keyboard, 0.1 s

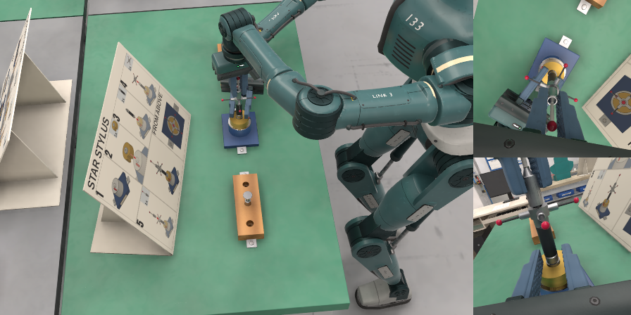R -23 1241 1059, -11 15 -98, -99 0 11, 26. L -23 1151 1054, 0 100 0, -95 0 -32, 13. Base. Camera 1310, -2 80 59, 100 2 0

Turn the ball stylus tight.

L> e12 x3
